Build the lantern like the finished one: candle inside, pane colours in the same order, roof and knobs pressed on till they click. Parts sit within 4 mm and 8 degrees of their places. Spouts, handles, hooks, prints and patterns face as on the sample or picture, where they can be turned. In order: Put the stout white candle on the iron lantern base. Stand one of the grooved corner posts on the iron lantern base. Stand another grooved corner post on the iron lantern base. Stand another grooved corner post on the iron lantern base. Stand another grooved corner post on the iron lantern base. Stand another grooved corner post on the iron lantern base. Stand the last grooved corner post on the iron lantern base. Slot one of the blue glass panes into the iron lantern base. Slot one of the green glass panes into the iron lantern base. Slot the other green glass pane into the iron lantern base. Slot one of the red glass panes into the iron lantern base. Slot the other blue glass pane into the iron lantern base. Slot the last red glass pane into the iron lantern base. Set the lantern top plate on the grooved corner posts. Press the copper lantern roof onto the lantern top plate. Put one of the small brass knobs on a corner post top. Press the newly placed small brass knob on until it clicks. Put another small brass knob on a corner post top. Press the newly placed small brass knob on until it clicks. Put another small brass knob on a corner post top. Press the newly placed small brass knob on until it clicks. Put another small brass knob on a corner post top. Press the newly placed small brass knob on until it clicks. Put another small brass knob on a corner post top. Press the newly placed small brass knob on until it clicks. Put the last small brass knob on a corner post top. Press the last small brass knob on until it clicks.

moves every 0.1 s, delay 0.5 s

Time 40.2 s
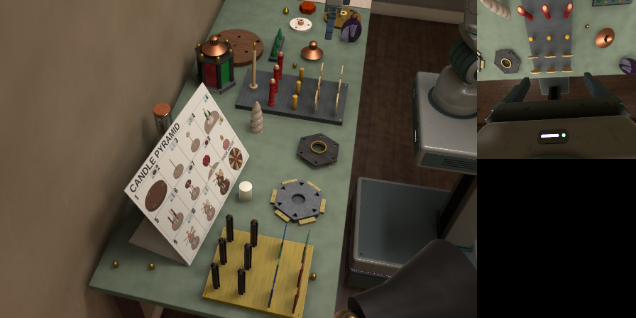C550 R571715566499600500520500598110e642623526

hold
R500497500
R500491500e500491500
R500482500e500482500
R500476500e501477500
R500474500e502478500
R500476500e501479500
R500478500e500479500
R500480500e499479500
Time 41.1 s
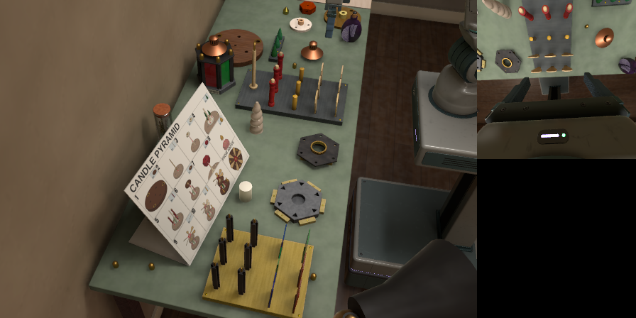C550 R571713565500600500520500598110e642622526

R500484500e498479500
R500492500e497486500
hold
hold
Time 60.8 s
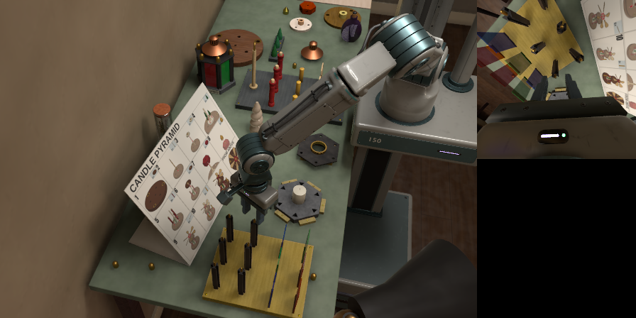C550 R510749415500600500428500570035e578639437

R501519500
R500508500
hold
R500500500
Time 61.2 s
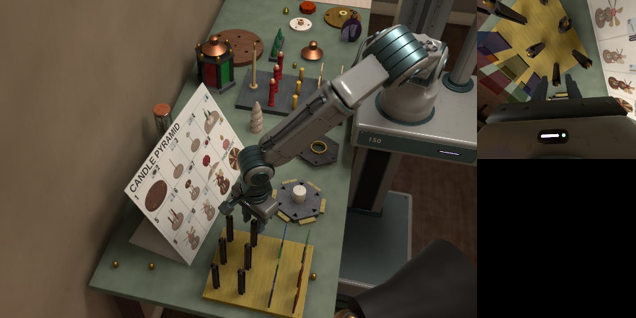C550 R511760414500600500428500570035e576644435

R500500500500500500465
hold
hold
hold
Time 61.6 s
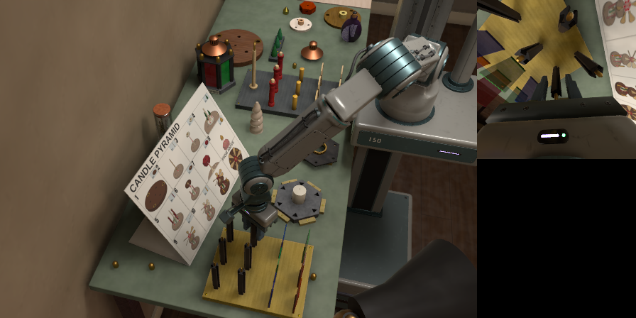C550 R511767415500600500428500570035e573649432

R500498500
R500488500
R501476503
R502470514
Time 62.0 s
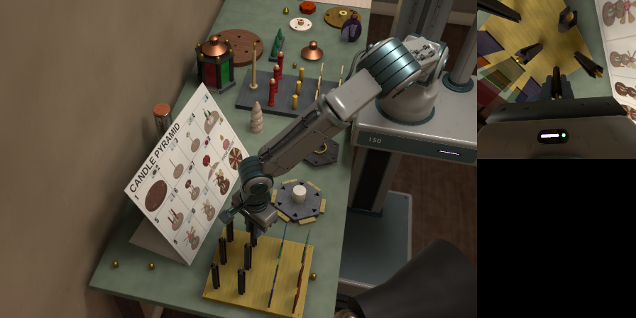C550 R511767414500600500428500570016e573649432

R503471527
R506477540
R510485547
R514492548
R517496544
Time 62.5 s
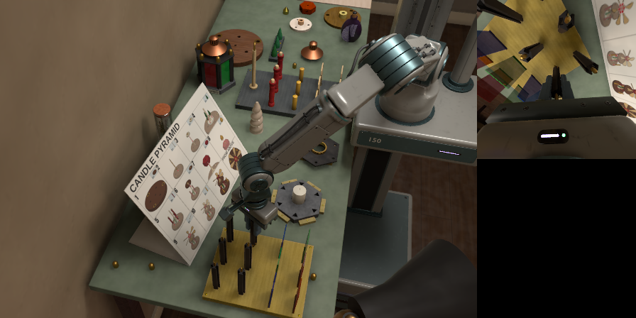C550 R511762415500600500428500570016e575646433

R517498535e506485514
R514499526
R512500518
R512500517
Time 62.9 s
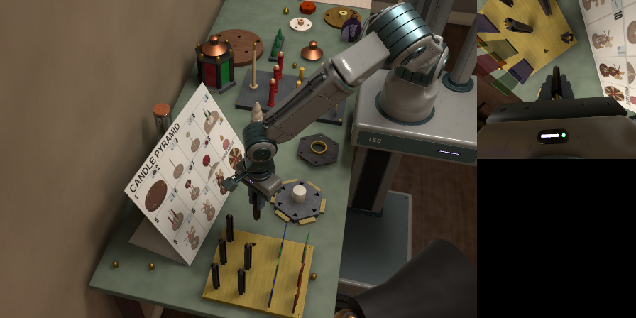C550 R513753429500600499428500570016e577634442

R520501523
R530502530
R538504532
R541505530
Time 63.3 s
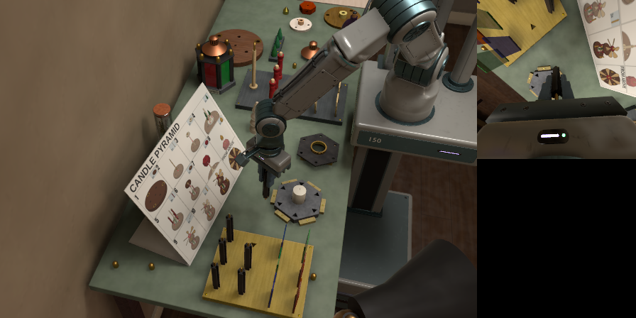C550 R520752445500600499428500570016e579628449

R539508525
R534510518
R522511511
R511510505
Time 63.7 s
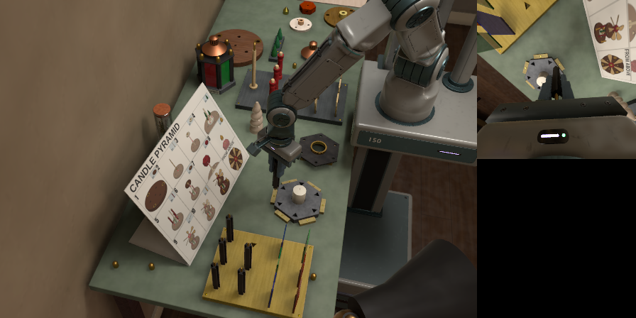C550 R526752452500600500428500570016e581623455

R504506502
hold
hold
hold
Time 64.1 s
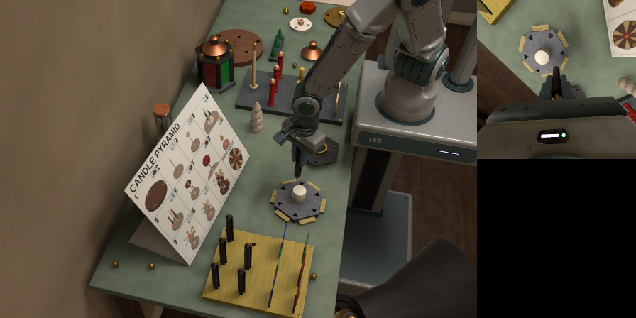C550 R544755464499600500428500570016e583618462

hold
hold
hold
R499505500
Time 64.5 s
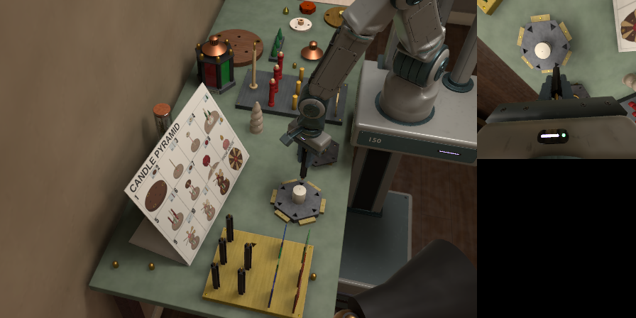C550 R547758466500600500428500570016e581618463

R499510500
R499512500
R500511500
R500509500
R500508500
R500507500
R500506500
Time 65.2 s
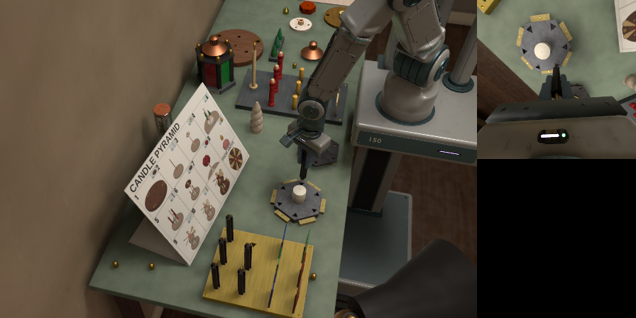C550 R547759466500600500429500570016e578619463

R500505500
R500504500
R500502500
hold
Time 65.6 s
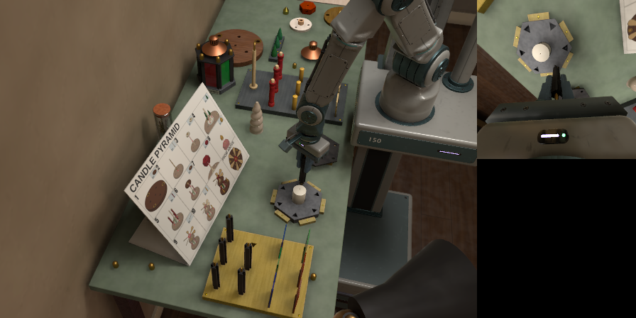C550 R547764466500600500429500570016e574622463

hold
R500500500500500500516
hold
hold
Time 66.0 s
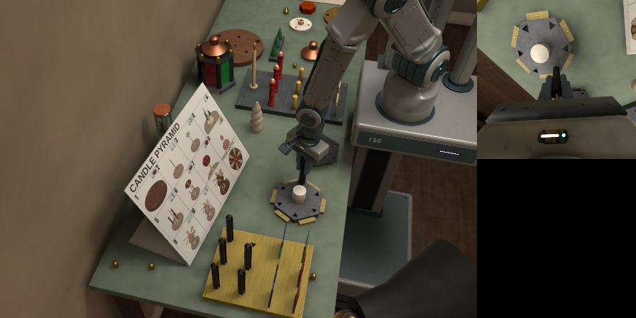C550 R547767466500600500429500570016e571623464

hold
R500493500
R500480500
R500468500
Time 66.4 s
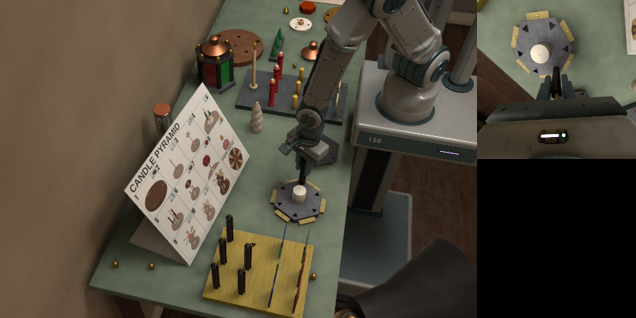C550 R547767466500600500429500570032e571623464

R501461500
R496464496e538483499
R489473490
R478483480
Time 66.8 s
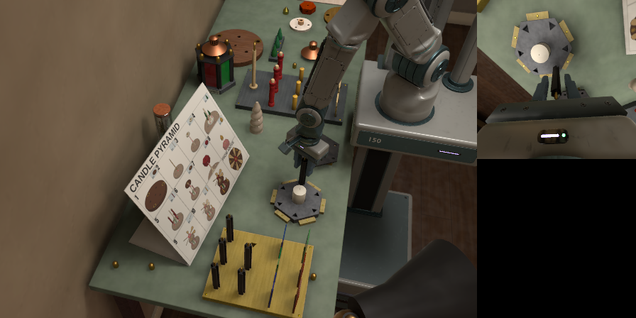C550 R546765466500600500428500570032e572623464

R467490470
R461494464501500500503
R460496462
R465497466
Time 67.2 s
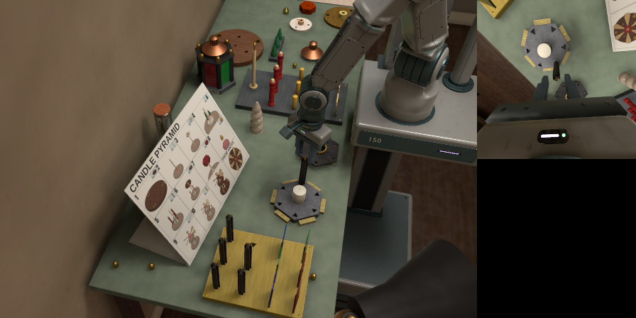C550 R546750465500600499428500570032e587615464

R471498473
R478499480
R484499485
R482499483
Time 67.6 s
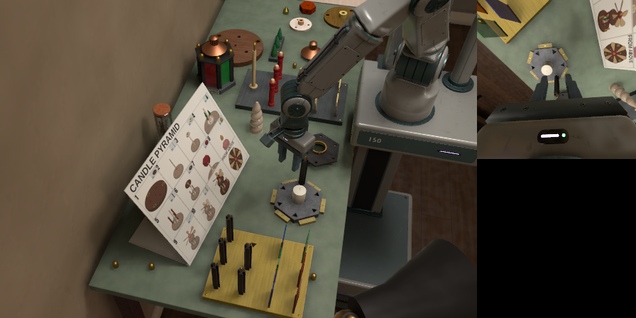C550 R532746452500600501428500570035e588618457

R474499476
R465501468e484524482
R461502463e481530480
R461504464e479532482
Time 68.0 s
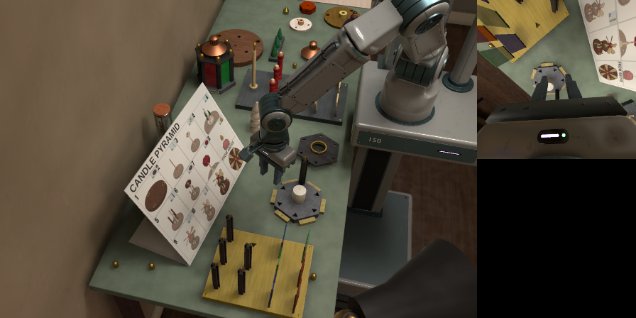C550 R521745442500600501428500570035e584624450

R464508466e477533485
R472517474e479531488
R484527486e484526491
R495535495e488522493
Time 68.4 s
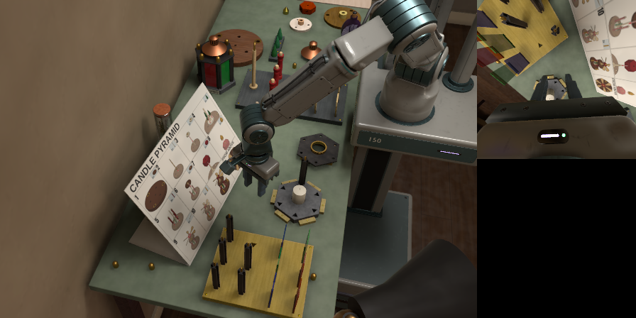C550 R509745431500600501428500570035e579631445

R499538499e490521494
R500534501e491518495
R500525500e494513496
R500513500e497507498
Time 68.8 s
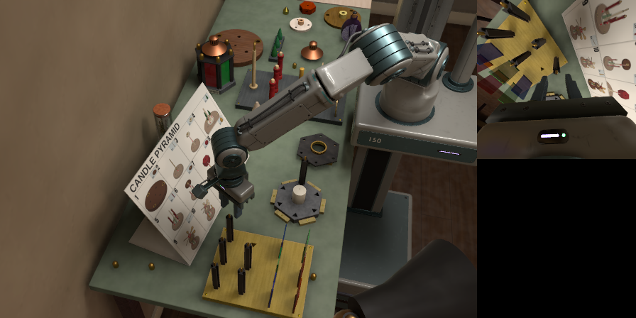C550 R496750419500600501428500570035e570645438

R500505500
hold
hold
hold
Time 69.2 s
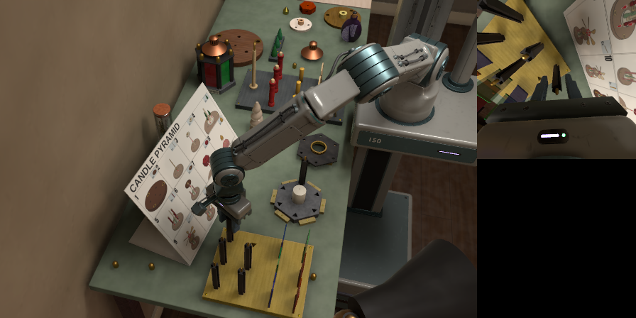C550 R495764418500600500428500570035e565654435

hold
hold
hold
R500500501
R500499501500499500465
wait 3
R501498500
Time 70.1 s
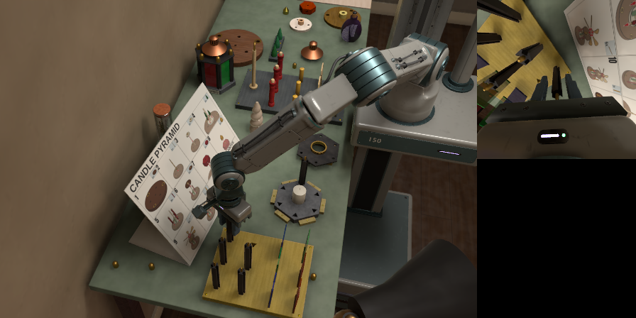C550 R495767418500600500428500570035e564656435

R501487500
R504475501500502500500
R517469505500507500500
R532471508500513500500
R543478510500517500500
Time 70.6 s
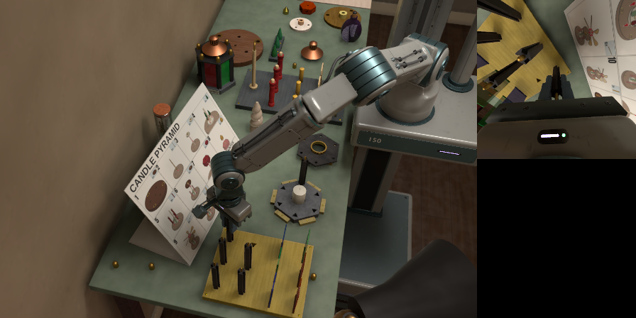C550 R495766418500600500428500569016e564656435

R546486512500519500500
R547493514500520500500e535476500
R546496515500519500500
R541498515500517499500
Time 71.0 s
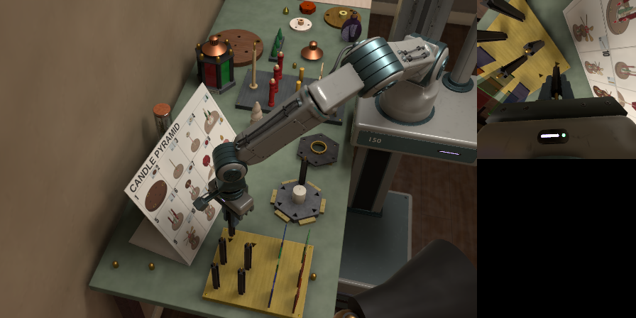C550 R498758419500600500431500572016e568649436

R534499514501514499500
R523500510501510500500
R518500507500507500500
R520500510500509500500
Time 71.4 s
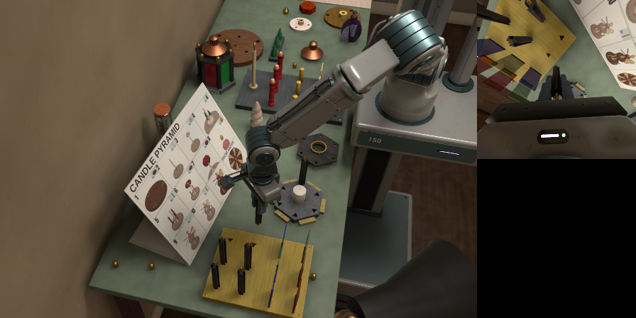C550 R514752423499600500449500586016e582636437

R527501515500512500500
R534502521500516500500
R538502526500518500500
R537503532500519500500
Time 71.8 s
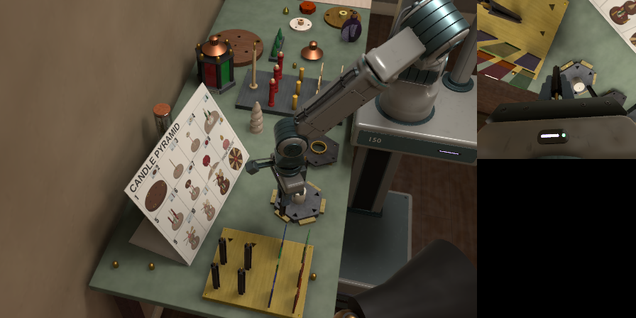C550 R531751429500600500471500596016e592630438

R533505536500519499500e509489513
R524508537500518499500e499493510
R515510534501515500500e491496509
R507510524501510500500e487499505
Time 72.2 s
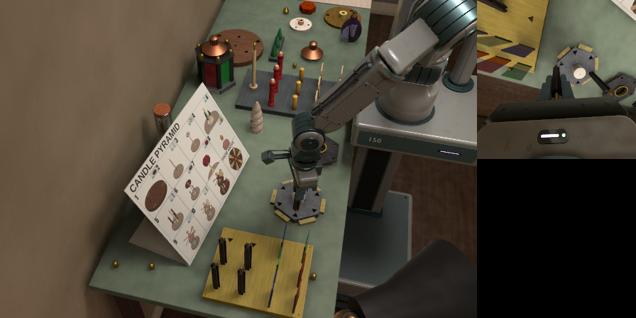C550 R541752435499600500487500599016e597626441

R503509514500505500500e488502501
R501506505500502500500e492503499
hold
hold
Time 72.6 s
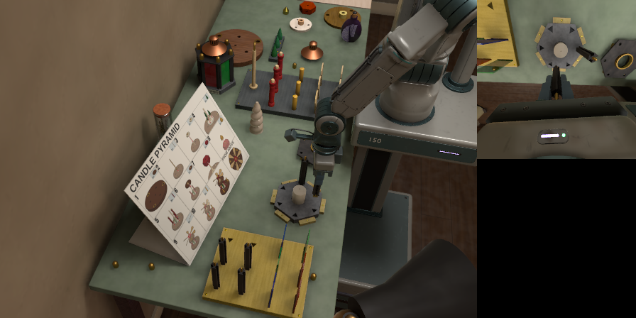C550 R555754449500600499514501599016e601621447

hold
R500500500
hold
hold
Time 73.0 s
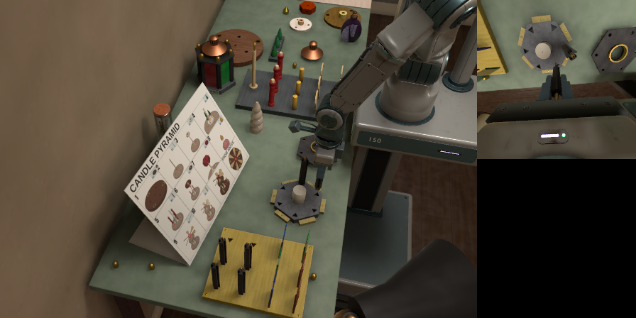C550 R557758456500600500524500597016e596621448

R501505500
R502510500
R501512500
R500511500
R500509500
R500508500
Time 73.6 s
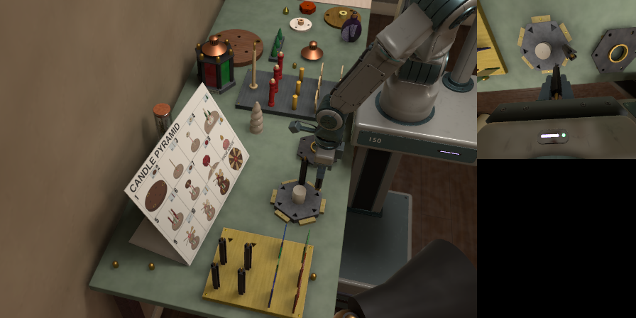C550 R557758456500600500524500597016e596621448

R500507500
R500506500
R500505500
R500504500
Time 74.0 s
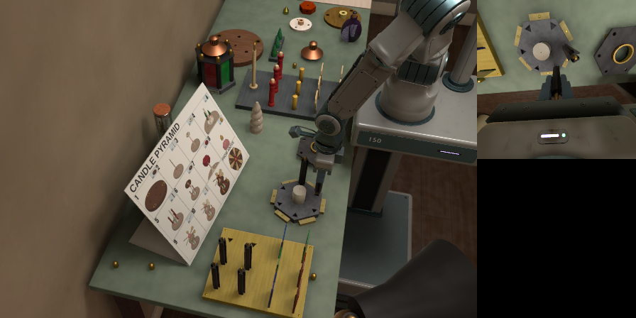C550 R558763456500600500524500597016e592623447

hold
hold
hold
R501500500500500500516
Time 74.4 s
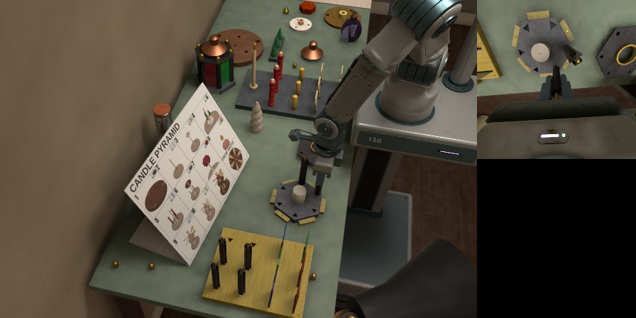C550 R557766456500600500524500597016e588625446

hold
R500500500
hold
R500492500
R500478500
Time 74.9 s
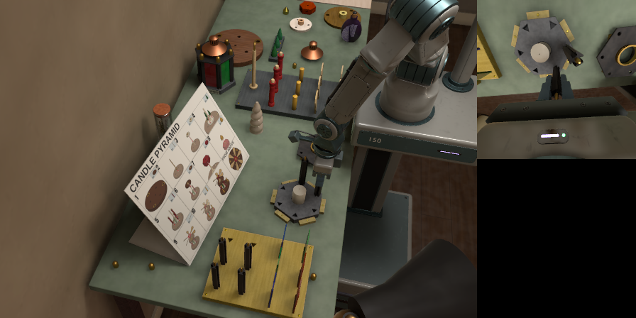C550 R557767456500600500524500597016e587626446

R500466500
R500461500
R495465495
R487474485
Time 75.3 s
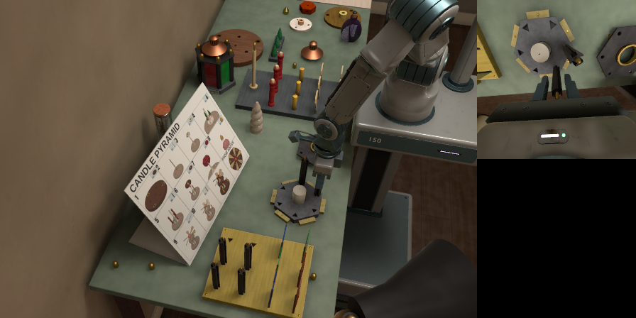C550 R557767456500600500524500597032e587626446

R477484473
R468491463
R463494458500500500503e496521472
R462496456
